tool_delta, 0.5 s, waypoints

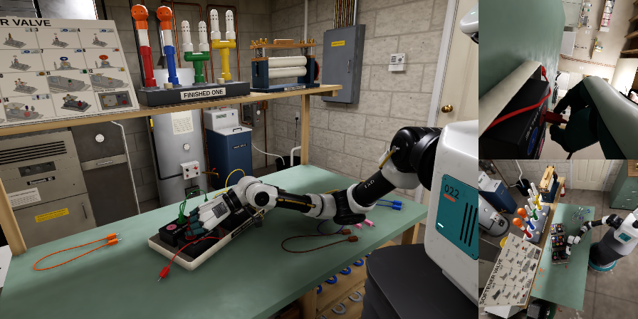R -175 468 720, -80 53 28, -39 -9 -92, 7, tips 11 32 122, 15 64 126, 7 45 63, -10 43 56, -22 41 51. Base. Camera 547, -2 32 95, 100 6 0

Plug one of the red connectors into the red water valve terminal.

R486504491500500500501t503498502i500500500m500499507r500497508l500498506 B500500500
